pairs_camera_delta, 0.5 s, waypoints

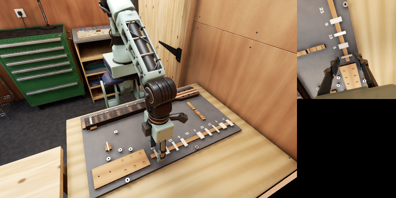R 32 196 562, 1 77 64, 40 58 -71, 55. Base. Camera 561, -1 -77 -64

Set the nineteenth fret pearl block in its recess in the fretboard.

position x=+0 y=+9 z=+6 | base forward=+0 left=+0 turn_left=+0.0
